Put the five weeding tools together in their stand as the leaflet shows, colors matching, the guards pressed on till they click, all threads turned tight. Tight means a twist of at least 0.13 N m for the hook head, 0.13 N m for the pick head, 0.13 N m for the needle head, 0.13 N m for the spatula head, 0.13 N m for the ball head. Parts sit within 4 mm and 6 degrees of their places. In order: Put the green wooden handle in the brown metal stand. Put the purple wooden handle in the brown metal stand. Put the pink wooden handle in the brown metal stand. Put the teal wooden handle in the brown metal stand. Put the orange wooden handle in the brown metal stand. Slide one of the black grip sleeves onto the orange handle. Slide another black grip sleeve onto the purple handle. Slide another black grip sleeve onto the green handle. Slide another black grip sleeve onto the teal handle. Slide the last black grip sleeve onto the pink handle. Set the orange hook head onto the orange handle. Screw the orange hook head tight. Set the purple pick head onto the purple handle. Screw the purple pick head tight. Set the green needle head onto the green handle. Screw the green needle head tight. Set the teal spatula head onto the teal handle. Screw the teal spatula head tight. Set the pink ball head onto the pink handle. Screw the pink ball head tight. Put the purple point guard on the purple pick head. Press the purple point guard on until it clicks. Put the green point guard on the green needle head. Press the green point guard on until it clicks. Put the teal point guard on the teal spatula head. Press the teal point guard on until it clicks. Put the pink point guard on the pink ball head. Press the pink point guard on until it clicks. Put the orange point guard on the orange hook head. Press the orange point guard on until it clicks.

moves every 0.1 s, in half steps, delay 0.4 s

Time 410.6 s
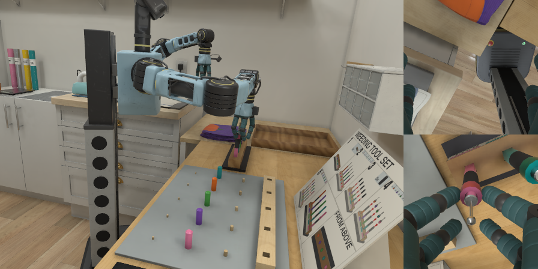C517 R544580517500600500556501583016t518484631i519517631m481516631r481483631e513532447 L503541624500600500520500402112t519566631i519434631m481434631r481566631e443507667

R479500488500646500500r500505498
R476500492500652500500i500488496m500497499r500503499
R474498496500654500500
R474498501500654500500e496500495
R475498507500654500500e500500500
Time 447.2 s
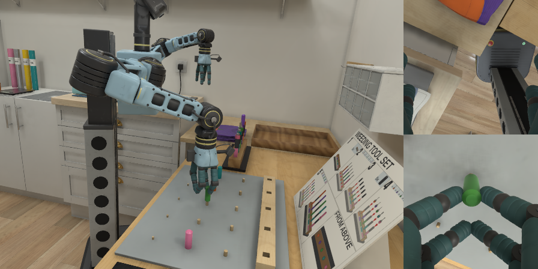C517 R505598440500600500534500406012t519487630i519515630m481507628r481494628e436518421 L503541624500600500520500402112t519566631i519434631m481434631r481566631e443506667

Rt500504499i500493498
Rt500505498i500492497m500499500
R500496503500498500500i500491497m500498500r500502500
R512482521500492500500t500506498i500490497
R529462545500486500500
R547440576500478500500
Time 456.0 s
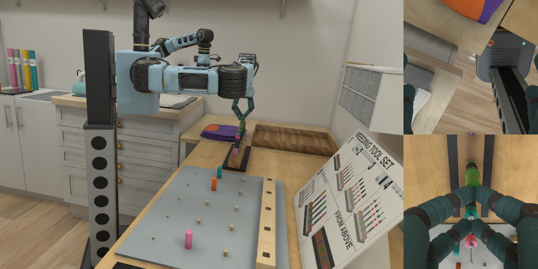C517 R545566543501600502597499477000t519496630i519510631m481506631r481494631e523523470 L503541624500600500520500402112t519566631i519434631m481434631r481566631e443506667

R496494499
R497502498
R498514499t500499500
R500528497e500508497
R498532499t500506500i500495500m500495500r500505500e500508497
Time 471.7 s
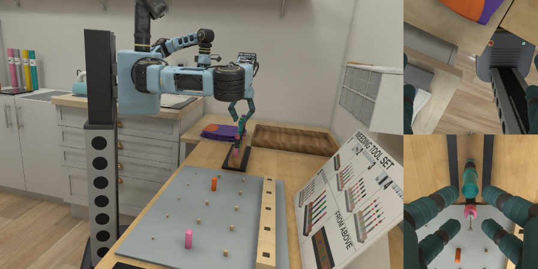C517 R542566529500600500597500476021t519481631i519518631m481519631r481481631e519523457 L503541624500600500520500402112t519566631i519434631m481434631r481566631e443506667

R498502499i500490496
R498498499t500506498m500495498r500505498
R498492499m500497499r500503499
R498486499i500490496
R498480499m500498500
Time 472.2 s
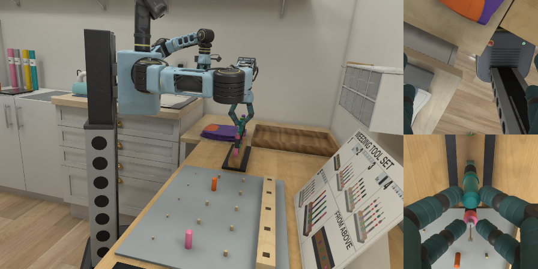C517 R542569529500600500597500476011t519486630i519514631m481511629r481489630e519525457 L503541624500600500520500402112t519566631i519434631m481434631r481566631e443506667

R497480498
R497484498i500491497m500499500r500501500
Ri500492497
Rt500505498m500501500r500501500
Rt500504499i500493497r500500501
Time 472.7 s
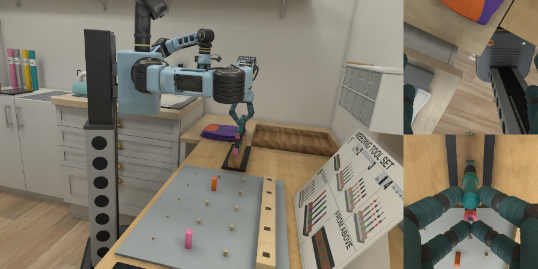C517 R542568529500600500597500476011t519487630i519514631m481507628r481493628e519524457 L503541624500600500520500402112t519566631i519434631m481434631r481566631e443506667

R498498499i500493498
Rr500499500
R498500499t500504499i500494498m500501501
R498508499t500503499m500502501r500498500
R498516499i500495498
R498520499
R498518499t500502499i500497499
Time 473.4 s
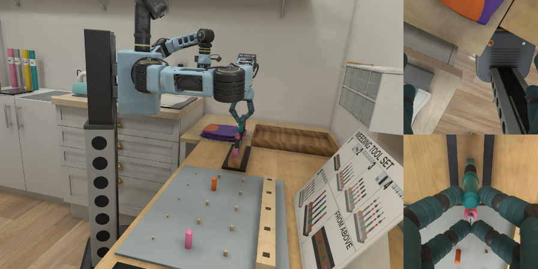C517 R542566529500600500597500476011t519486631i519514631m481508628r481492629e519524457 L503541624500600500520500402112t519566631i519434631m481434631r481566631e443506667

Rt500501500i500499500
R498502499t500499500i500501500
Rt500497500i500503500m500503500r500497500
Rt500495500i500505500m500505500r500495500
Rt500493500i500507500m500509501r500490501
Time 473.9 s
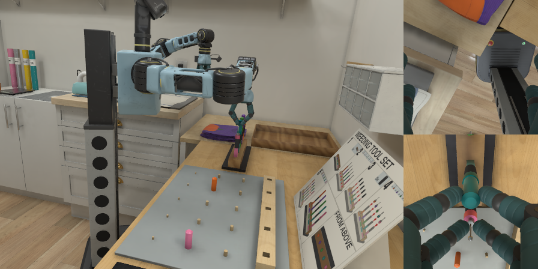C517 R542569529500600500597500476012t519486631i519514631m481510629r481491629e519525457 L503541624500600500520500402112t519566631i519434631m481434631r481566631e443506667

Rt500495500i500505500m500508502r500491502
Rm500507502r500493502
Rm500504501r500496501
Rr500497500
Rr500498500
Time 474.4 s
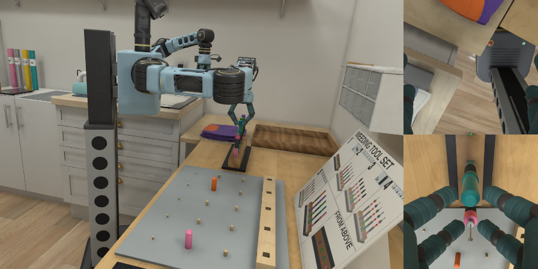C517 R542569529500600500597500476025t519480631i519520631m481516630r481484630e519525457 L503541624500600500520500402112t519566631i519434631m481434631r481566631e443506667

R498496496m500501500
R497476483
R496454465
R491452424
R484468385
R479488354e419500387
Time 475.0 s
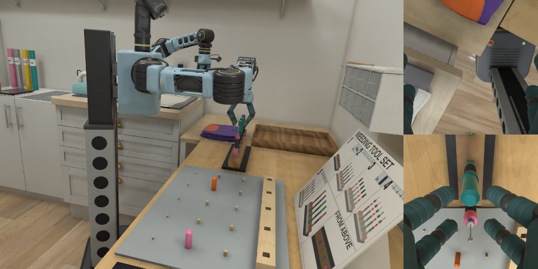C517 R542569529500600500597500476028t519478631i519522631m481521631r481478631e519525457 L503541624500600500520500402112t519566631i519434631m481434631r481566631e443506667

R475502339e401500384
R471512336
R468518336
R464524338
R461528339
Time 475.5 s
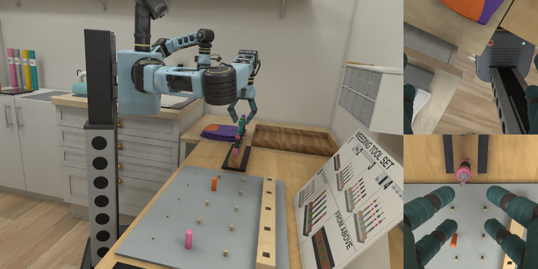C517 R540563511501600501597499476028t519478631i519522631m481522631r481478631e512524445 L503541624500600500520500402112t519566631i519434631m481434631r481566631e443507667

R458530339
R455534340
R451536342
R447538344e358498479
R446540345
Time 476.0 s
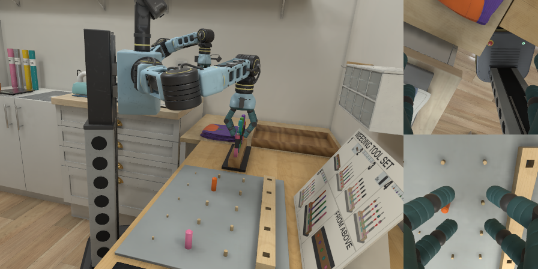C517 R535567480501600501597500476028t519478631i519522631m481522631r481478631e487524424 L503541624500600500520500402112t519566631i519434631m481434631r481566631e443506667

R442542347
R440544348
R436546350e401494515
R433548353e411500517
R430550354
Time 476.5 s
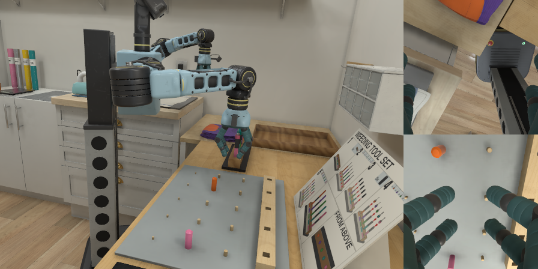C517 R526574449500600501597500476028t519478631i519522631m481522631r481478631e458524417 L503541624500600500520500402112t519566631i519434631m481434631r481566631e443506667

R428552357
R426554360
R425554362
R424554366
R431548384e480508508
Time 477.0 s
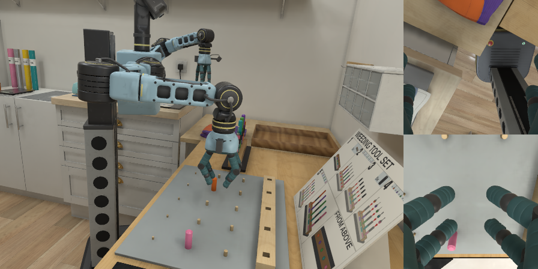C517 R514583421500600501597500476028t519478631i519522631m481522631r481478631e439523420 L503541624500600500520500402112t519566631i519434631m481434631r481566631e443506667

R440542405e486512505
R458528435
R472518460
R487508481
hold
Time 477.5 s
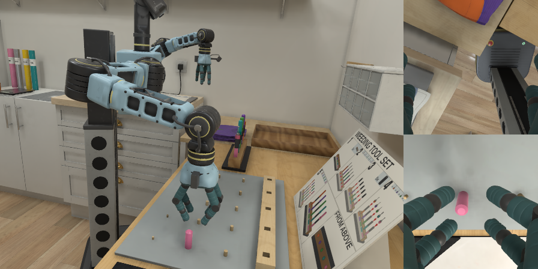C517 R500594395500600501597500476028t519478631i519522631m481522631r481478631e431523423 L503541624500600500520500402112t519566631i519434631m481434631r481566631e443506667

hold
hold
R500506500
R500516500
R500526500
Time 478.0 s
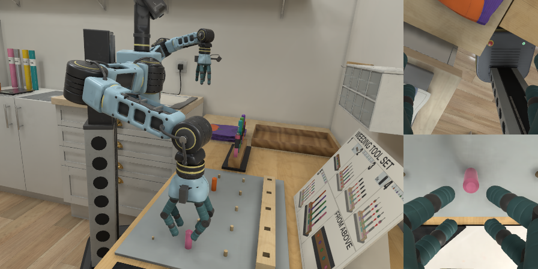C517 R496597388500600500597500476028t519478631i519522631m481522631r481478631e430524423 L503541624500600500520500402112t519566631i519434631m481434631r481566631e443506667

R500534500t500505500i500495500m500495500r500505500
R499530502
R499522502t500505500i500495500m500495500
R497512500t500505500i500495500m500495500r500505500
Rt500501499i500497499m500497499r500502499
Rt500505498i500492497m500492497r500508497
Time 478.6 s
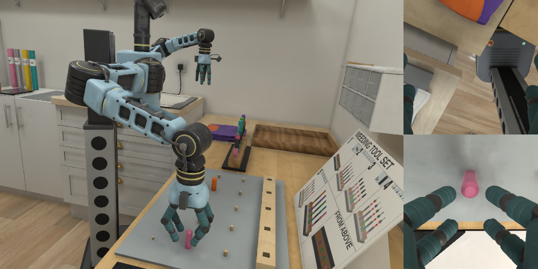C517 R496601388500600500597500476023t519481631i519520631m481520631r481480631e431525422 L503541624500600500520500402112t519566631i519434631m481434631r481566631e443506667

Rt500508497i500487495m500487495r500512495
R499496502t500505499i500492498m500493498r500507498
R499490502t500503499i500495498m500499500r500501500
R499478502i500494498
R499466502t500504499
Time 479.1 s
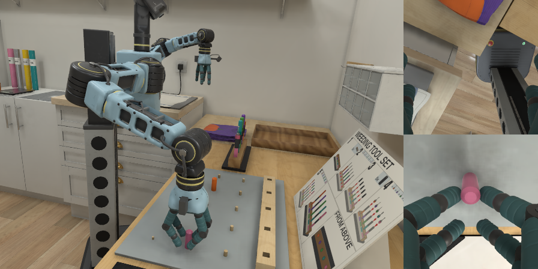C517 R496604388500600500597500476013t519485630i519514630m481512629r481488629e432525422 L503541624500600500520500402112t519566631i519434631m481434631r481566631e443506667

R499458502t500505499i500493498m500499500r500501500
R499458502
R499468502i500492498
hold
R497492500i500493497
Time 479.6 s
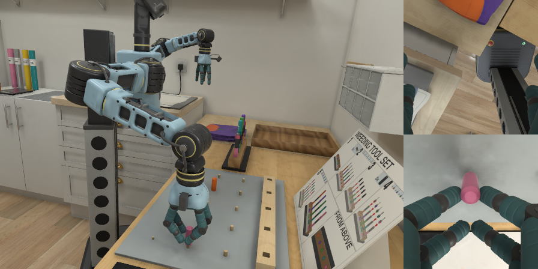C517 R496600388500600500597500476012t519486630i519514631m481508629r481491628e431525422 L503541624500600500520500402112t519566631i519434631m481434631r481566631e443506667

Rt500503499i500494498m500501501r500499501
Ri500495498
Rm500502500r500498501
R502496504t500503499m500502500
R516484526i500496498
R533470553e500500500
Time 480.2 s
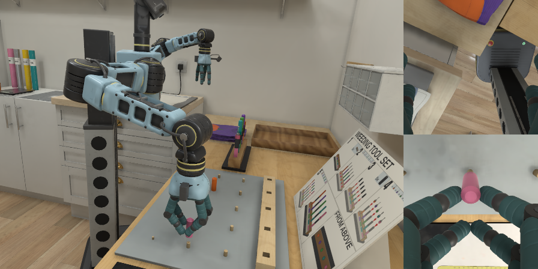C517 R496596388500600500597500476012t519486631i519514631m481508629r481491629e430523423 L503541624500600500520500402112t519566631i519434631m481434631r481566631e443506667

R553454587i500494498m500499500
R567442612t500504499i500493498m500498499r500502499
R574436630t500505498i500491497m500496498r500503498
R574434640t500506498i500491497r500504498
R572436646m500497499r500503499e554502483
R570436649i500491497e566508481
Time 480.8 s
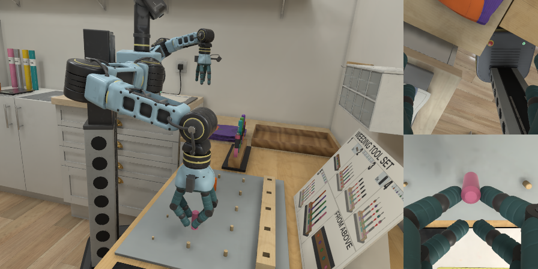C517 R500592394500600500597500476013t519486631i519515631m481510629r481490629e430523423 L503541624500600500520500402112t519566631i519434631m481434631r481566631e443506667

R568438652
R564440654
R560444657
R556448659t500505498i500492497m500499500r500501500
R552450661
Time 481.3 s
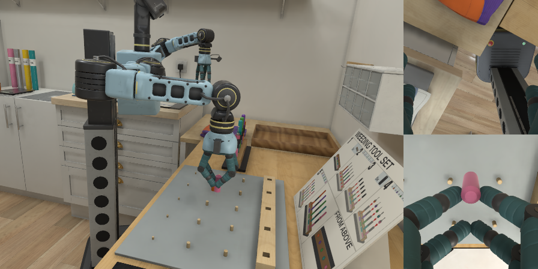C517 R515580421500600499597500476012t519486631i519514631m481507628r481493628e438522420 L503541624500600500520500402112t519566631i519434631m481434631r481566631e443506667

R547452664i500493498m500500501r500500501
R543456666t500504499
R539458669
R535462671i500493498m500501500r500499500
R531464673t500503499i500495498m500502500r500498500e654500574
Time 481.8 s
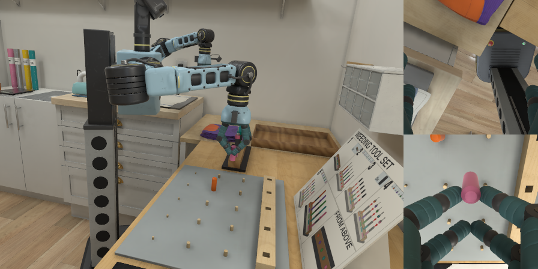C517 R527569451500600499597500476012t519486630i519514631m481507628r481492629e459523418 L503541624500600500520500402112t519566631i519434631m481434631r481566631e443506667

R526468672t500502499i500496498m500503500r500497500e648494589
R522472668i500497499m500503501r500497501e635488600
R516480649i500496499m500501500r500499500
R510488626t500505499i500492498m500497499r500503499
R506494588t500506498i500490497m500495498r500505498
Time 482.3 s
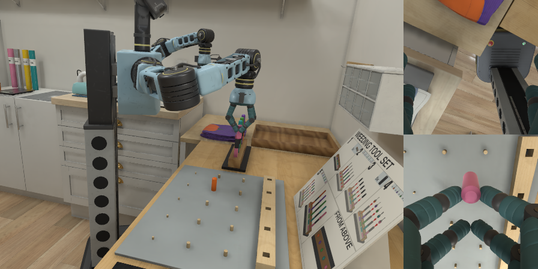C517 R535561483500600499597500476012t519486631i519514631m481508629r481491629e488524425 L503541624500600500520500402112t519566631i519434631m481434631r481566631e443506667

R500498554m500495498r500505498
R498500526m500497499r500503499
Rt500505498i500493497m500500501r500500501
Rt500504499i500494498m500501501r500499501
Rt500503499r500498500
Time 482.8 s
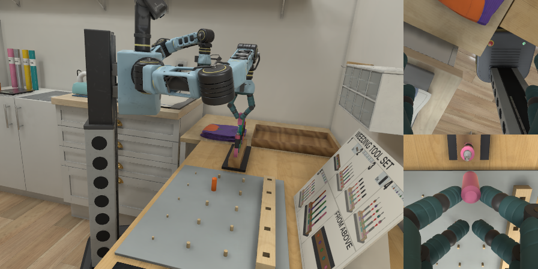C517 R538558511500600499597500476012t519486631i519514631m481508629r481492629e510523443 L503541624500600500520500402112t519566631i519434631m481434631r481566631e443506667

Ri500495498m500502500r500498500
Rt500502500i500496499m500503501r500497501
hold
R498506499t500503499r500499500
R500514497t500503499
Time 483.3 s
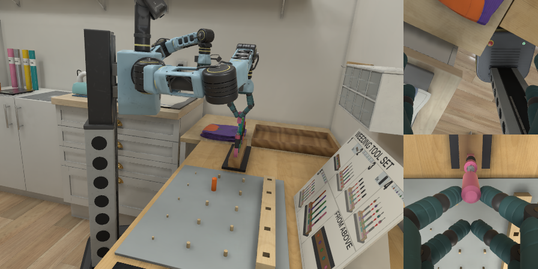C517 R538558514500600500597500476012t519486631i519514631m481507629r481492629e512523445 L503541624500600500520500402112t519566631i519434631m481434631r481566631e443506667

R500520497t500502499i500497499m500501500r500499500
R498522499
R498526499m500502500r500498501
R498530499i500496498m500501500r500500501
R498532499t500503499i500494498m500498500r500501500
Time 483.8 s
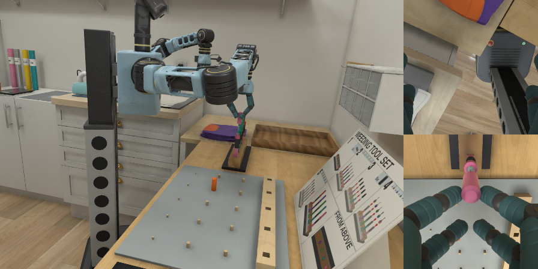C517 R538558514500600500597500476013t519486631i519515631m481510630r481489630e512523445 L503541624500600500520500402112t519566631i519434631m481434631r481566631e443506667

R498532499t500504499m500497499r500503499
R497528498i500494498
R498524499
R498520499t500503499i500495498m500501500r500499500
R497516500t500502499i500496499
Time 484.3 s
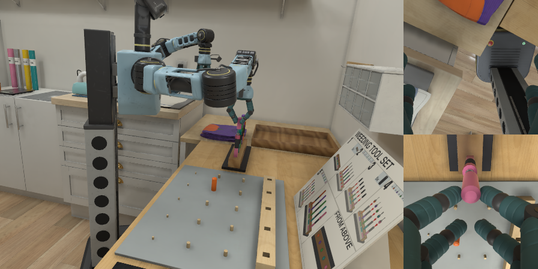C517 R539564514500600500597500476013t519486631i519515631m481511630r481488630e511525444 L503541624500600500520500402112t519566631i519434631m481434631r481566631e443506667

Rm500502501
R498506499
R498502499t500503499i500495498m500499500r500501500
Rt500504499i500494498m500498499
Rr500502499
